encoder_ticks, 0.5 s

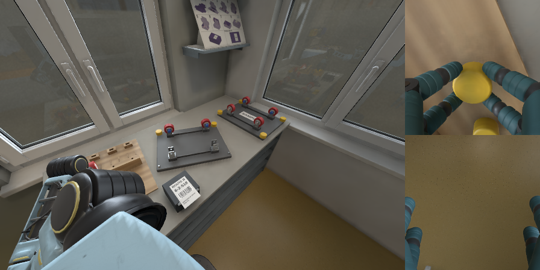R joints 53 92 -121 132 32 -45 56, 173 -338 573, 1 0 -100, 99 16 1, 112, tips 19 -66 131, 19 66 131, -19 66 131, -19 -66 131. L joints -51 -3 80 129 56 -99 -6, 33 520 713, 12 5 -99, -66 -75 -11, 19, tips 19 17 130, 19 -18 130, -19 -18 130, -19 18 130. Torso joints 557. Base. Head 44 41. Camera 110 58 1266, 54 53 -65, 70 -72 0
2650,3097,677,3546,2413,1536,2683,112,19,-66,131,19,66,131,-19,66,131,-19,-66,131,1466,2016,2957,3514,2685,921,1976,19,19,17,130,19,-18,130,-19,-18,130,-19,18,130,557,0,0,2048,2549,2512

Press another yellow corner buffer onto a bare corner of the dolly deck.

2650,3096,676,3546,2413,1537,2683,112,19,-66,131,19,66,131,-19,66,131,-19,-66,131,1516,2230,2866,3534,2873,837,2306,3,19,2,124,19,8,118,-19,7,118,-19,-8,118,557,0,0,2048,2547,2513
